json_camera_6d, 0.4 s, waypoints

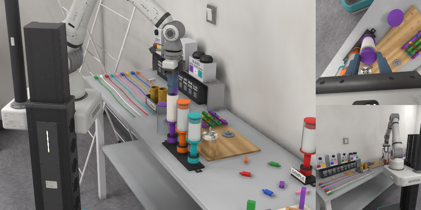R 58 -65 2016, -1 93 37, 38 -34 86, 39. Base. Camera 919, 0 -93 -36
{"arm": {"position": [0.058, -0.065, 2.016], "rotation": [-0.924, -0.146, 0.354, 0.383, -0.339, 0.859], "gripper": 0.039}, "base": [0.000, 0.000, 0.000]}

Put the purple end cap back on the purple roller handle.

{"arm": {"position": [0.058, -0.061, 2.017], "rotation": [-0.924, -0.146, 0.354, 0.383, -0.339, 0.860], "gripper": 0.027}, "base": [0.000, 0.000, 0.000]}
